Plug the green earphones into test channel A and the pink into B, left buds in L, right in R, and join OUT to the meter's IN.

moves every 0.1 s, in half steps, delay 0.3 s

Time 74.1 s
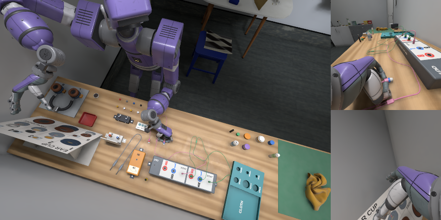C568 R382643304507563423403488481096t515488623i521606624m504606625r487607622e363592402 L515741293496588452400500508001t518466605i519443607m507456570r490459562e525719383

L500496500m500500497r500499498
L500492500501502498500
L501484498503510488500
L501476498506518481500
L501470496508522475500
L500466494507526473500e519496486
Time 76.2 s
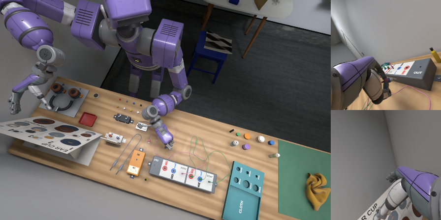C568 R382643304507563423403488481096t515488623i521606624m504606625r487607622e362592402 L519718282533586461450550570002t518466606i519443608m507455564r490457557e542713369

L508488469508528471500e540468475
L509488467508526471500m500500501
L510490465508526471500
L509494467509528473500
L509496467509528473500t500496498
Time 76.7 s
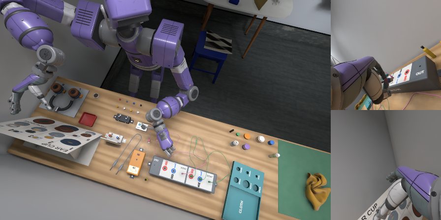C568 R382643304507563423403488481096t515488623i521606624m504606625r487607622e362592402 L522714274545579458482554582002t518466606i519443608m507455564r490457557e551707364

L510496465509528473500
L510500465508528471500t500497498m500500499
L510502465508528471500t500496498r500500499
L509506467509526473500t500495498i501506498
L509506467509526473500t500494498i501506497m500500499
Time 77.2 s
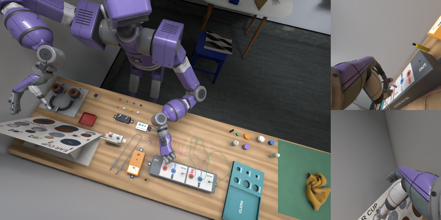C568 R382643304507563423403488481096t515488623i521606624m504606625r487607622e363592402 L525712265553570452515548587002t518466606i519443608m507455565r490457557e560698359

L508510469509528471500t501493497i501507496
L508514471509528473500t501492496i501508495r500499499
L507518473509526473500
L505520476507526473500
L506522481507526473500t501493497i501507497
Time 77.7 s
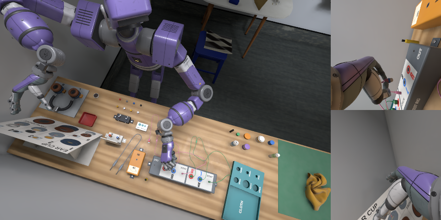C568 R382643304507563423403488481096t515488623i521606624m504606625r487607622e363592402 L527713256558559444546533582001t517466606i519444608m507455563r490457556e566690355

L503522486508526475500t501496498i501504498
L503522493507524477500t501497499
L499516497507516483500t501496498i501505498m500500501r500501501
L501510498504508491500
L500506500501504496500t500496498
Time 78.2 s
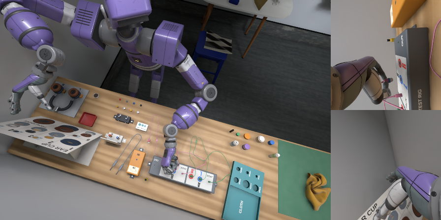C568 R382643304507563423403488481096t515488623i521606624m504606625r487607622e362592402 L529717250557550435568515572001t517466606i519444608m507455563r490456555e569685352

L500504500r500500501
hold
hold
L500506500499500502500t500493497i501507496m500500501
L500512500t501491496i502510495
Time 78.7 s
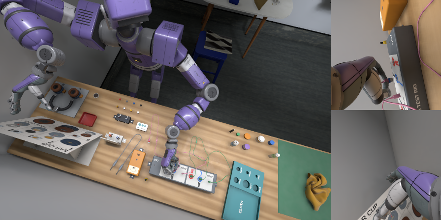C568 R382643304507563423403488481096t515488623i521606624m504606625r487607622e362592402 L529720250555546431576505565002t518466606i519444608m507455564r490457557e570683352

L502514501t501490495m500500499r500500499
L502514501498500499500i502510495
L500512500i501510494
L500512500
L500512500
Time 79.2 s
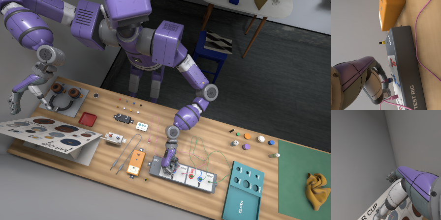C568 R382643304507563423403488481096t515488623i521606624m504606625r487607622e363592402 L529722250555547431576506565001t517466606i520444608m507455564r490457557e570684352

L500514500e498502499
L500516500e496502499
L500518500t501489495i502511494
L499524502t502487494i502513493
L501528503502500501500t503485492i503514491
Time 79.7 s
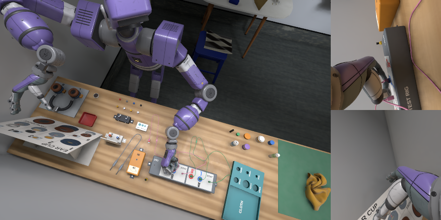C568 R382643304507563423403488481096t515488623i521606624m504606625r487607622e363592402 L529725249555546430576506564001t517466606i519444608m507455563r490457556e569686353

L502524501t504483491i503516489
Lt506482490i502518487
L502514501t507480489i504520486
L502510501
L500508500
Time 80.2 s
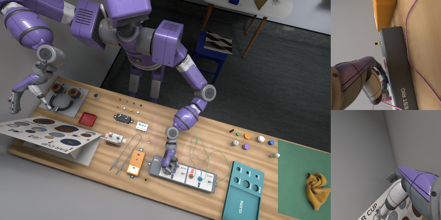C568 R382643304507563422403488481096t515488623i521606624m504606625r487607622e362592402 L529727250555546430576507564000t513465605i519444609m507455563r490457556e568686353

hold
hold
L501506498t507482490i504517487
L500504500t506492496i502507494m500501504r500501504
L500502500t505503500i500495498m500500506r500501505
L499502502t504507501i499491499m500502508r500503507
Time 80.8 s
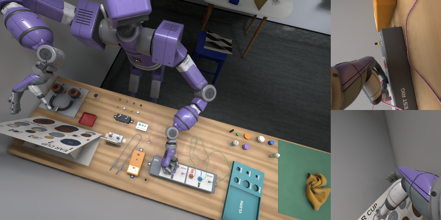C568 R382643304507563423403488481096t515488623i521606624m504606625r487607622e363592402 L529727250555546430576507565000t513465605i518444609m507455563r490457556e568686353

L496498505t503508502i498490500m500501507r500502507
L495492507t501505501i499494501m499500505r500501505
L494490509t500501500
L493488512499498502500i500501500
L489484517497492507500i500501500
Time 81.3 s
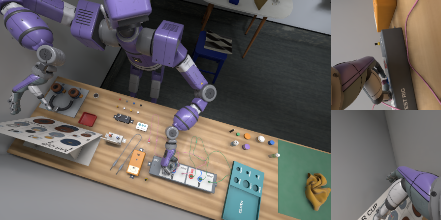C568 R382643304507563423403488481096t515488623i521606624m504606625r487607622e363592402 L528727250555546431576506565011t518472607i518434608m507457572r490460565e569686353

L485480522496486516500
L481480527493478523500
L482482529493474527500
L480484529492472529500
L482486529491474529500
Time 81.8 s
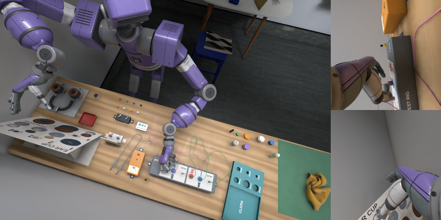C568 R382643304507563423403488481096t515488623i521606624m504606625r487607622e362592402 L526723254556549433571513569012t517472606i518434608m506456574r490460566e569687354

L481488531491472529500e473534513
L483488532491472529500
L481490531492472529500
L481492531493474527500
L481492531493472527500
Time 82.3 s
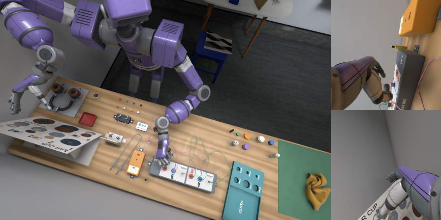C568 R382643304507563423403488481096t515488623i521606624m504606625r487607622e363592402 L521719262557559443546534582012t517472606i518434608m506456574r490460566e564695358

L483494532491472527500
L482496534491472529500
L480494533491474529500
L480496533492474529500
L483496532493474527500
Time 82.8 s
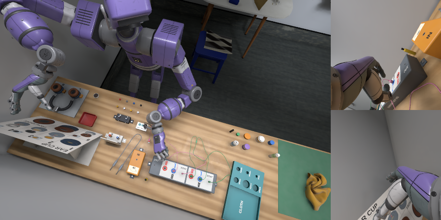C568 R382643304507563423403488481096t515488623i521606624m504606625r487607622e363592402 L516718271553570452515548586012t517472606i518434608m506456574r490460566e554704362

L483498532493472527500e456524512
L480498533491472527500
L480500533491472527500
L482502534493474527500
L482502534492474529500
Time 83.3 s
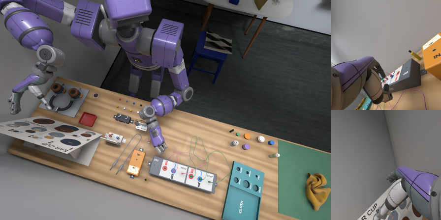C568 R382643304507563423403488481096t515488623i521606624m504606625r487607622e363592402 L511717280544580458481554582012t517472606i518434608m506456574r490460566e543712367

L480502533492474529500
L480502533492472529500
L480504533493472527500
L480506533491472527500e458510520
L480508533491474527500
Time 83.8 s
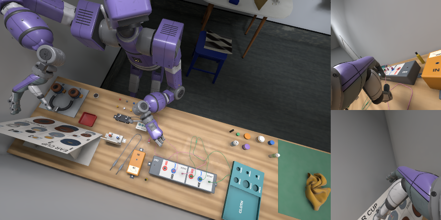C568 R382643304507563423403488481096t515488623i521606624m504606625r487607622e363592402 L505717288532586461450550570012t517472606i518434608m506456574r490460566e531717372

L480510533492474529500
L481510531492472529500
L481512531492472529500
L481514531492472529500
L482518529492474529500
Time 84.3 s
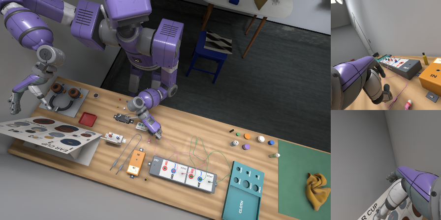C568 R383643304507563423403488481096t515488623i521606624m504606625r487607622e363592402 L500719297518590461423538552012t517472606i518434608m506456574r490460566e519719378

L481522527492474529500e472500526
L483526521493474527500e489500511
L488528514493474527500e496500505
L493526508492474525500e500500500
L494524504493478523500e503500497
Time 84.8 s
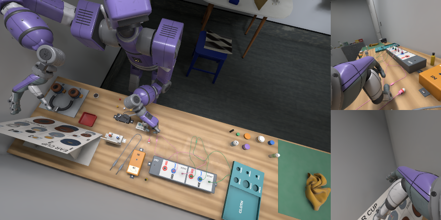C568 R382643304507563423403488481096t515488623i521606624m504606625r487607622e363592402 L495723304506590457407521531012t517472606i518434608m506456574r490460566e510720385

L496518500496486516500e503500497
L499512497498492510500
hold
L500502500
hold
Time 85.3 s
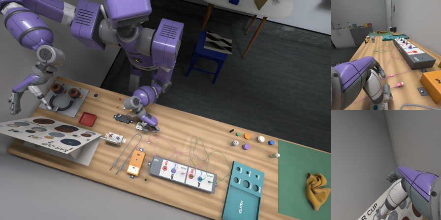C568 R382643304507563423403488481096t515488623i521606624m504606625r487607622e363592402 L492730306496588452401501510012t517472606i518434608m506456574r490460566e510720386

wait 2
L499504491500498500500
L499508482
L497518471
L497526464499498502500
L497534464
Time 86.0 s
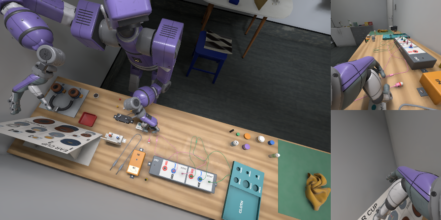C568 R382643304507563423403488481096t515488623i521606624m504606625r487607622e363592402 L492731304496587452400500509012t517472606i518434608m506456574r490460566e509720386

L497538471
L499534482
L500526489t500498500i500503500
L500518496t500495500i500505500
Li500505500
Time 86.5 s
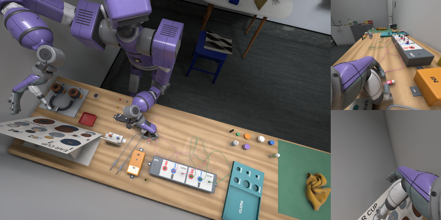C568 R382643304507563423403488481096t515488623i521606624m504606625r487607622e363592402 L491738296496587452400499508012t517472606i518434608m506456574r490460566e507719382

Li501505500
Li501505500
L500502500t500499500i501505500
Lt500498500i500505500
Lt500501499i500501499
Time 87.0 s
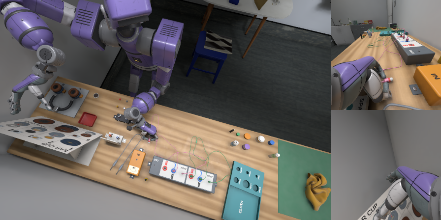C568 R382643304507563423403488481096t515488623i521606624m504606625r487607622e363592402 L491741296496587451400499508004t517467606i518440608m506456574r490460566e507719382

Lt500497498i500504498m500500498r500500498
Lt501493496i501506496m501500497r500500497
Li501507496r500500497
Lt501495498i501506498m500500497r500500497
L500500500500498500500t500497499i500503499m500500497r500500497
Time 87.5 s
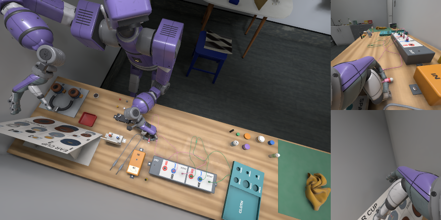C568 R382643304507563423403488481096t515488623i521606624m504606625r487607622e363592402 L491741296496587452400499508002t517467606i519443607m506456573r490460565e507719382

Lm500500497r500500497
Lt500497499m500500497r500500497
Lm500500497r500499497
L503498499501502498500m500500497
L505494498501504496500m500499498r500499499e512500492
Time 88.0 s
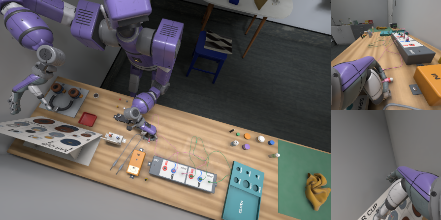C568 R382643304507563423403488481096t515488623i521606624m504606625r487607622e363592402 L491741296496587452400499507001t518466606i518443608m507456568r490460560e507719382

L512486498502510490500
L516478498505518483500i501504498r500499499
L521472496508524475500
L524468495509526471500
L525468493508526471500
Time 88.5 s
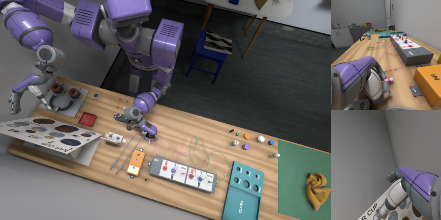C568 R382643304507563423403488481096t515488623i521606624m504606625r487607622e363592402 L493739295498588453401504512002t518466606i518443608m507455564r490459558e509719381

L525466493508526471500
L523466490509526471500
L523468490509526471500
L524468488509528471500
L524468488508528471500e529496497
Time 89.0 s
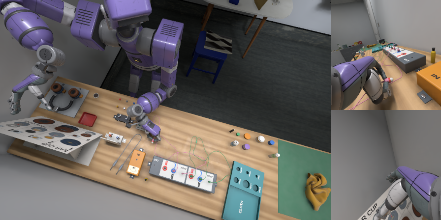C568 R382643304507563423403488481096t515488623i521606624m504606625r487607622e362592402 L499732294509590458409524533002t518466606i519443608m507455564r490458557e518719377

L523468486508526471500e511500509
L521470485508526471500e512500507
L522470483507526473500t500496498i500505497m500500499r500499500
L523470481509528473500t500495498i501506497r500499499
L522472479509526471500t500496498
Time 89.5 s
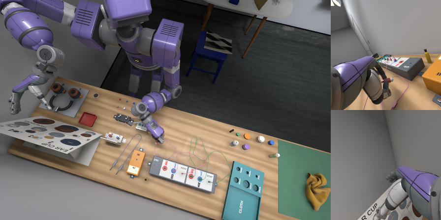C568 R383643304507563423403488481096t515488623i521606624m504606625r487607622e362592402 L506723291524589462430544557002t518466606i519443608m507455564r490458557e526718375

L521472476508528471500t501497499i501504499
L519474475508528471500
L518476473507526473500r500500501
L516478470509526473500i500504498m500500501
L515480467509526471500
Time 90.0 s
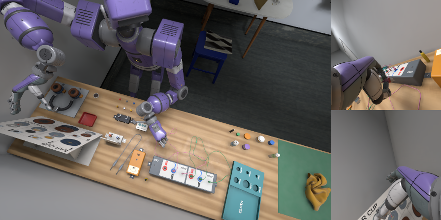C568 R382643304507563423403488481096t515488623i521606624m504606625r487607622e362592402 L512716286537584461459553574002t518466606i519443608m507455564r490457556e536715371

L513482467508526471500
L512486464508528471500e547468474
L511490461509528471500e545464473
L509494463509526473500t500496498i501505497e538466475
L505498461509526473500t500497498i501504497m500500499
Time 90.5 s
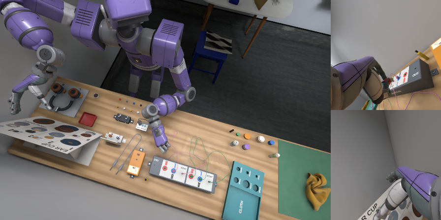C568 R382643304507563423403488481096t515488623i521606624m504606625r487607622e362592402 L516710277548576457492553584002t518466606i518443608m507455564r490457557e546710365

L503502460509528473500t500496498i501505497r500500499
L501504460507528473500t500497499i501504498
L500510463509526473500t500496498i501505497
L500514463509528471500t500497499i501504498
L498516462509528471500t500496498i501505497
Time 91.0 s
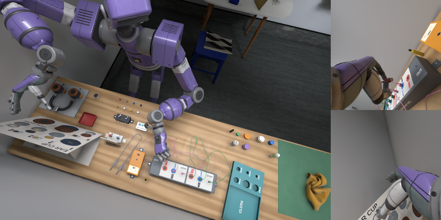C568 R382643304507563423403488481096t515488623i521606624m504606625r487607622e362592402 L518709267555567450525544586002t518466606i519443608m507455564r490457557e556701358

L496522466507528473500t500495498i501506497
L496526468507528473500t500494497m500499499
L497528475509528473500t501493497i501507496
L495528481509526473500t501492496i502508495
L496528488509526473500
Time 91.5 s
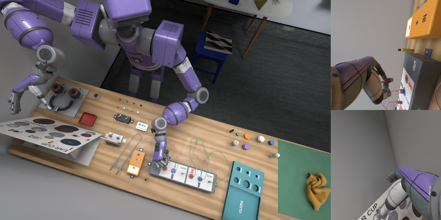C568 R382643304507563423403488481096t515488623i521606624m504606625r487607622e362592402 L518713257558556441554528579001t517466606i519444608m507455563r490457556e561695353

L497524492507522477500t501493497i501508496
L500516496504516484500i500507497
L499514497503508493500t500496499i500504499
L500508500501504496500i501504498m500501501
hold
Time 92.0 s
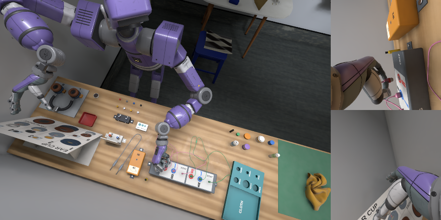C568 R382643304507563423403488481096t515488623i521606624m504606625r487607622e363592402 L517719253556547432574508567002t517466606i519444608m507454563r490457556e564690351

Lt501496498r500500501
hold
hold
hold
L500504500501500503500t501493497i501507497m500500501
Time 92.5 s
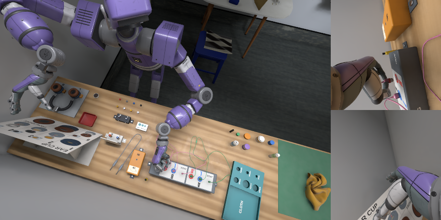C568 R382643304507563423403488481096t515488623i521606624m504606625r487607622e362592402 L517720253555546431576506565002t517466606i519444608m507455563r490457557e564689351

L500508500500500506500t501491496i502509495
L500512500t501490495m500499500r500500499
L498514499i501509495
L498514499m500500499
L500512500m500500499
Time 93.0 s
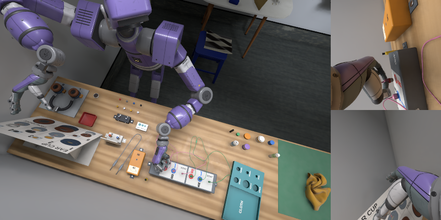C568 R382643304507563423403488481096t515488623i521606624m504606625r487607622e362592402 L517722253554548431576508565001t517466606i520444608m507455564r490457557e564689351

L500512500
L500514500
L500518500
L500518500
L500522500500500500500t502488494i502511493
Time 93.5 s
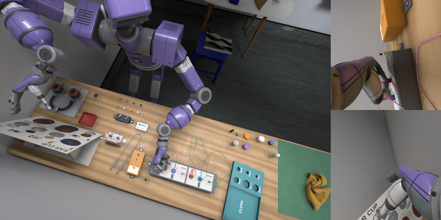C568 R382643304507563423403488481096t515488623i521606624m504606625r487607622e362592402 L517725253554548431576508565001t517466606i519444608m507455563r490457556e563691352

L500526500t503486493i503513492
L500524500t504485492i503515491
Lt506483491i503517489
L500512500t506481490i504518488
L500508500t507480489i505519487
